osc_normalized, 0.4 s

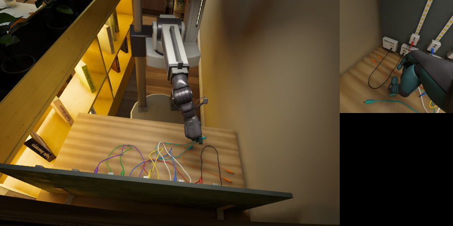R 652 107 177, -1 47 -88, 99 -9 -6, 8, tips 18 29 104, 18 67 105, 6 36 86, -9 31 78, -18 32 70. Base. Camera 1011 -161 899, -57 15 -81, 12 99 9

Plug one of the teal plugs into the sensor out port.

[-0.251, 0.178, -0.451, -0.007, -0.081, 0.463, 0.84, 0.000, 0.000, 0.000, 0.000, 0.000, 0.000, 0.000, 0.000, 0.000, 0.000, 0.000, 0.000, 0.000, 0.000, 0.000, 0.000, 0.000, 0.000]
